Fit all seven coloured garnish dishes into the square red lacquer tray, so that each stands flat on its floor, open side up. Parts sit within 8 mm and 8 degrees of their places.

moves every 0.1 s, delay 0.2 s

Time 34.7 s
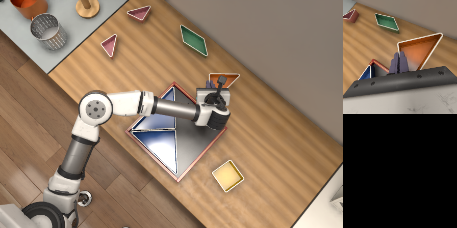C577 R533763342504570572600501494003e445700302

R504499487499528500500e462511513
R504500488499528499500e465506509
R505500487500529499500
R505500486500529500500
R504500486500529500500
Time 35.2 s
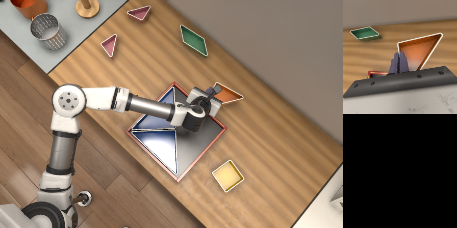C577 R536763334539570560583501445003e427701307

R504500486500529500500
R504500486499529500500
R504500486499529500500e484500500
R503500486499529500500
R503500486500529500500
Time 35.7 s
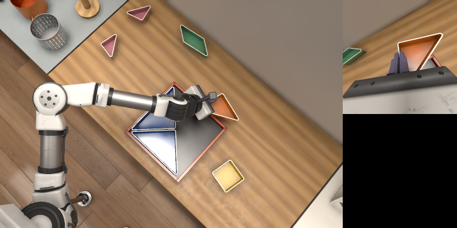C577 R538763327564570532544501410003e413702308

R503500485499529500500
R503500485499529500500
R503500485499529500500
R503500485500529499500
R503500484500530499500
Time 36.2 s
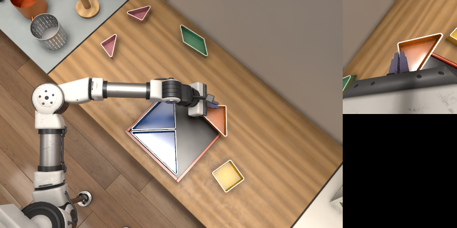C577 R539763319571570496494500400003e408711310

R502500485500530499500
R502501485500529500500
R501504486500527500500
R501513489500520500500
R501522494500512500500
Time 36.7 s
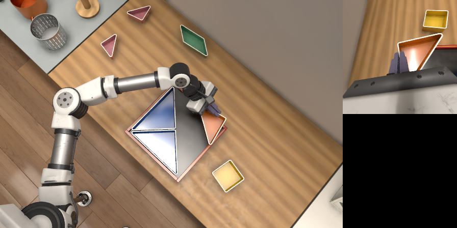C577 R541764311560570460444501417003e417729312

R500522498500506500500
R500517499
R500510500
R500506500
R500503501
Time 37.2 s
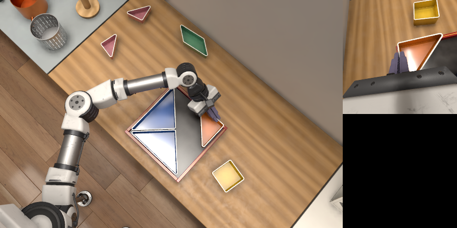C577 R541773309553570451431501427003e424735311

hold
R500500500
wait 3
R499501499498499500500
R499503498497498500500
R500505498
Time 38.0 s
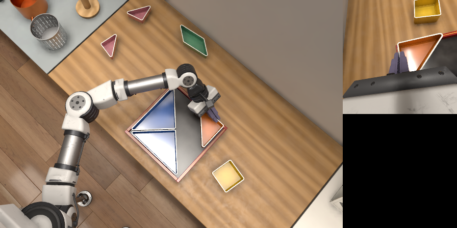C577 R541774309553570451431501427003e424736311

R500506499
R500506499
R500505500
R500505500
R500505500
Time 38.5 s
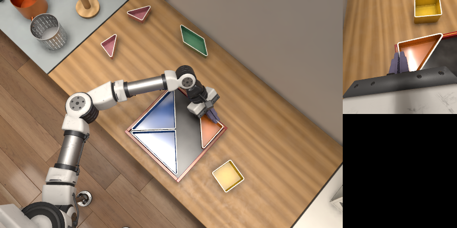C577 R541777308553569451433499426003e423738310

R500506500
R500505500
R500504500
R500502500
hold
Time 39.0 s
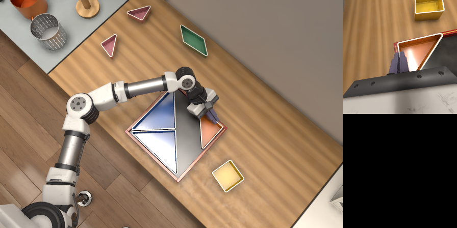C577 R541780308554568451433499426003e424740310

hold
R500500500
hold
hold
R500500500500500500500
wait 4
R500500500500500500511
hold
hold
hold
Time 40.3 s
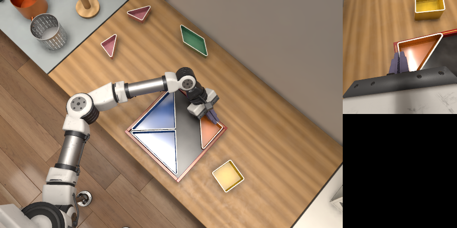C577 R541780308553569451433499426003e424740310

R500499500
R500494500
R500487500
R499478500
R499472500500500500506
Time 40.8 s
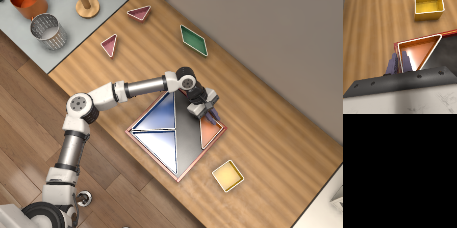C577 R541779308553569451433499426014e424739310

R500470500
R500472500500500500510
R500478500
R500486500
R500493500
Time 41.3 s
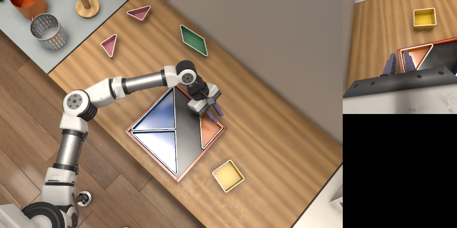C577 R541765308553569451433499426024e424733311

hold
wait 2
B500501500
B501504500
B502509500
B504514500
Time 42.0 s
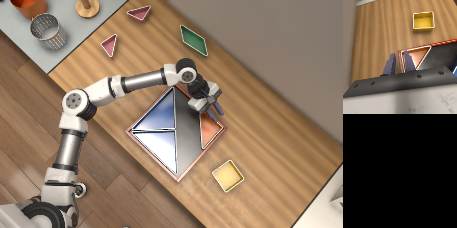C577 R541762308553569451433499426024e424731311

B505518500
B506522500
B507526500
R500500500 B508530500
B509533500
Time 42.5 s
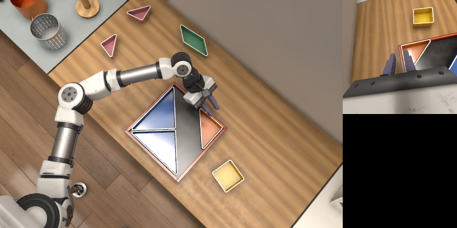C577 R536762315553569451433499426024e419731317

B509536499
B510538499
B511540500
B512542500
B512544500
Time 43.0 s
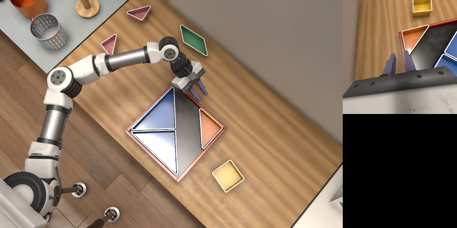C577 R526762329553569451433499426024e408731332

B512545500
B512546500
B512546499
B512545499
B511544500
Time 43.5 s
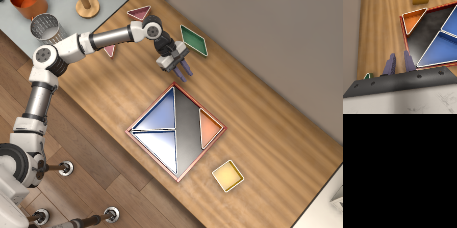C577 R512762349553569451433499426024e394731351

B511543500
B511541500
B511539500
B510536500
B509533500
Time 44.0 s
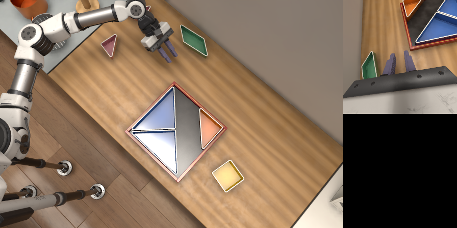C577 R498762367553569451433499426024e381731370

B508530500
B507526500
B506523499
B505519499
B504514500
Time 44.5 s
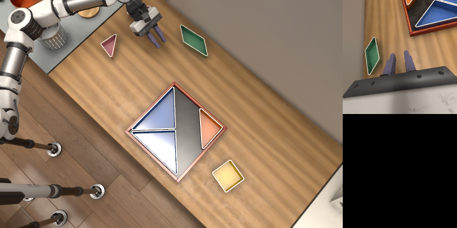C577 R488762382553569451433499426024e370731385

B502509501
B501505500
hold
hold
hold
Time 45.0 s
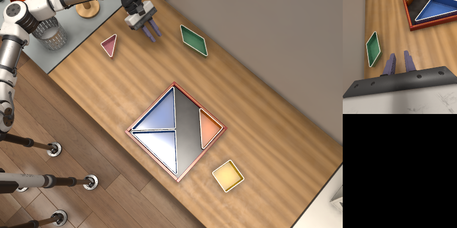C577 R484762387553569451433499426024e366731390

hold
hold
R507501500500499500500
R515502500500498500500
R525503499500497500500
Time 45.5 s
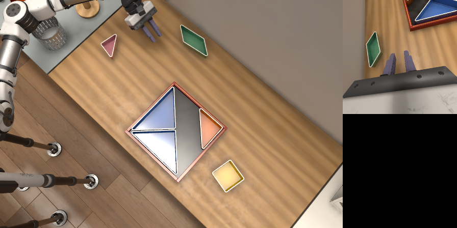C577 R484762387553569451433499426024e366731390

R533503500500496500500
R541503500500495500500
R546505500500495499500
R549507499501494499500
R547509500501494500500
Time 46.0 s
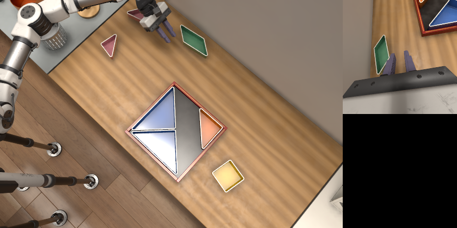C577 R500764387556569454438499422024e379730388

R538512500500495500500
R527515500500496500500
R514515501
R505512500
R501507501
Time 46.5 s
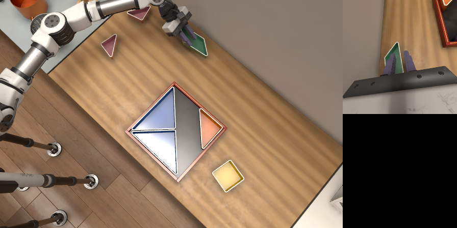C577 R519769387560569459444499417024e399731380

R501503500
R500501500
hold
hold
hold
